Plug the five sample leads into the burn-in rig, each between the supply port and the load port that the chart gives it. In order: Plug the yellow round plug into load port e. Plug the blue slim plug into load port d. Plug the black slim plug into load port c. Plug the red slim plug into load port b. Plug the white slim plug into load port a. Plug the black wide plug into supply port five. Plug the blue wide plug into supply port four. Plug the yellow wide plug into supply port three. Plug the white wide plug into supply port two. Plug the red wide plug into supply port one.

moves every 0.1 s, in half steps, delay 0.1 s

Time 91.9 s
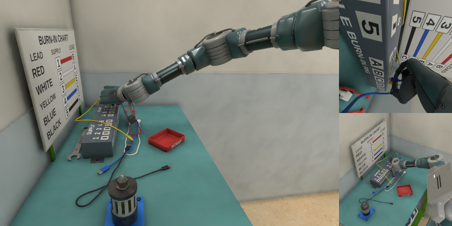C523 R443574452483547587402496483001t517534607i519556609m507545562r490543555l478542551e546510425

Rt502515491i501485490
Rt503517490i501484489
Rt504519489i504483488
Rt504521487i504480485
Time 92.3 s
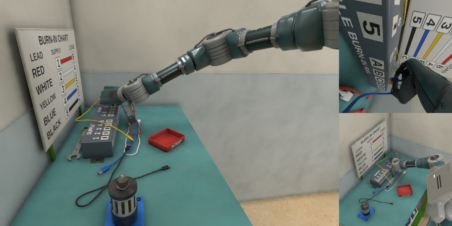C523 R443574452483547587402496483001t516534607i519556609m507545562r490543555l478542551e546510425

R504502498t505523486i505479484
R505506497
R507508498t505523485
R507512498e494500495
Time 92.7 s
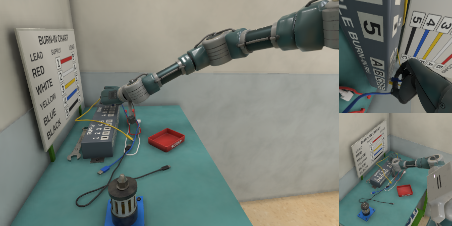C523 R443574452483547587402496483001t516535607i518557609m507545562r490543555l478542551e546510425

R507514498
R508516496
R508518496
R508518496
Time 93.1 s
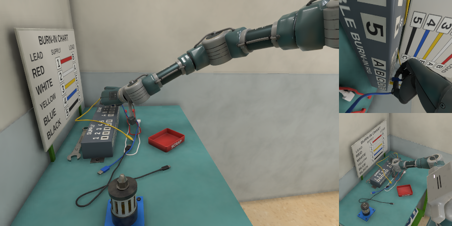C523 R443575452483546587402495483000t515536606i518557609m507545562r490543555l478542551e546510425

hold
hold
hold
hold
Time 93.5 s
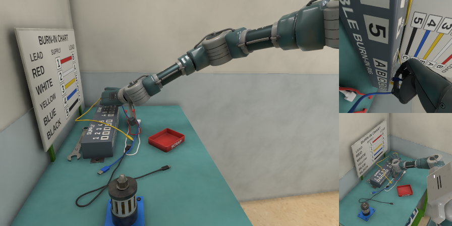C523 R443575452483547587402495483000t514536605i518558610m507545562r490544555l478542551e546510425

R506516499
R506518499
R506520499
R506522502
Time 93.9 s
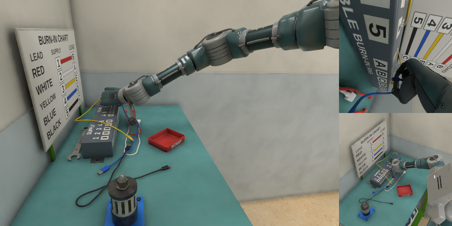C523 R443575452483546587402495483000t514536605i518558610m507545562r490544555l478542551e545510424

R504522501
R504522501
hold
R506520499
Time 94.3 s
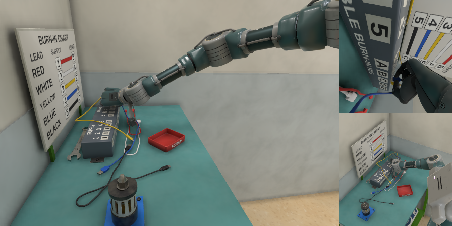C523 R443576452483547587402495483000t514536605i518558610m507545562r490544555l478542551e545511424

hold
hold
R507522501
hold
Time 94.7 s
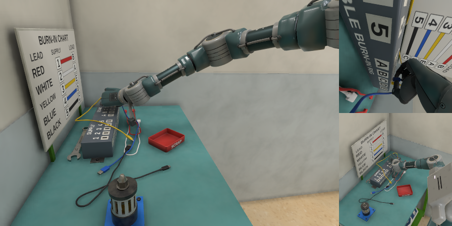C523 R443576452483547587402495483000t513536605i518558610m507545562r490544555l478542551e545511424

R507524501
hold
R508520496
hold
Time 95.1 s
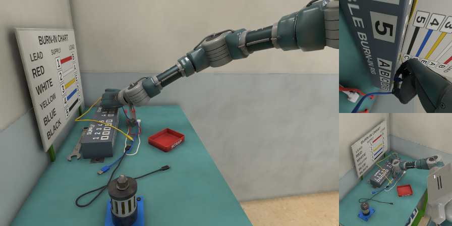C523 R443577452483547587402495483000t513537605i518558609m507545562r490544555l478542551e545511424

hold
hold
R508522496
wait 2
R508510496t506518490i505479485m500500501r500499501l500500501
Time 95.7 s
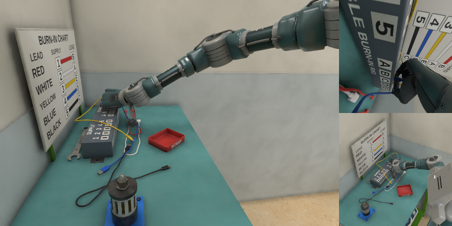C523 R443577452483546587402495483000t514537605i518558609m507545562r490544555l478542551e545511424

R508498496t505508496i502490492m500499505r500498504l501498502
R507496498t504496501i500503497m500498510r500498507l501499505
R507494495t503491503i499509498m500500508r500498508l501498505
R506492490t503489503i499509499m500500503l500499503
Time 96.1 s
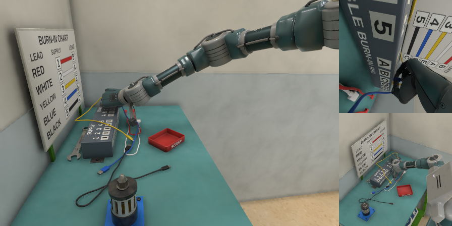C523 R443577453483547587402496483001t516535605i518560607m507543569r490541561l479540554e546510425

R504488485500500500500m500500502r500499503l500500502
R505484478491500498500t501496499i500502500m500500503r500500502l500500502
R507478472481500497500t500500499i500500501
R511466465474498497500t499501499i500499501l500500502
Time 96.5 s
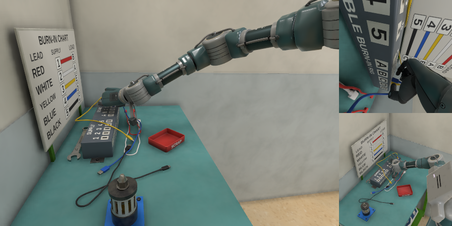C523 R444575450484549586401497483015t518526607i517568607m507543573r490540565l478540557e547509426

R514458465470498496500l500500501
R512460473477494494500
R507470485485486490500t500501500
R508480484487478484500l501499501
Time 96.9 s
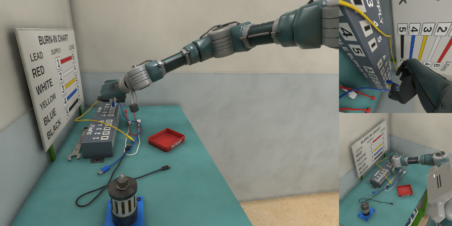C523 R446569443484565575402497482014t517526607i517567608m507544574r490540566l478540559e551503431

R515484479488474480500
R520486470487472478500
R522488464488472477500
R525490461488472477500
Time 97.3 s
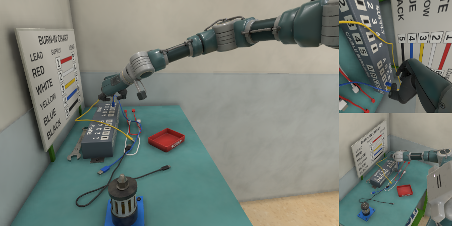C523 R449566439482573566407508465013t517527607i517567608m507544574r490540566l479539560e555499434

R529492456489472475500
R532494456489472475500
R533496452489472475500
R534496447492472475500
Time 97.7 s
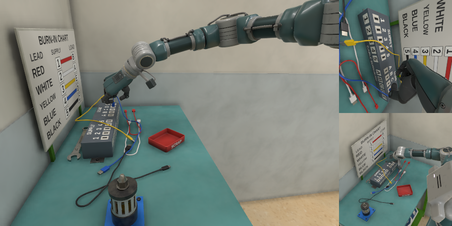C523 R454565430483581556418520446013t517527607i517567608m507544574r490540566l479539560e557496436

R535498446492472475500
R536498441492472475500e493490496
R537498440492472475500
R540498440492470475500
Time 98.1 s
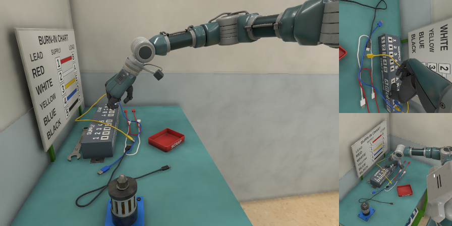C523 R462565417488588547438531427013t517527607i517567608m507544574r490540566l479539560e556494435

R541500438492470475500
R543500437492470475500
R542500434492472475500
R542500434491472477500
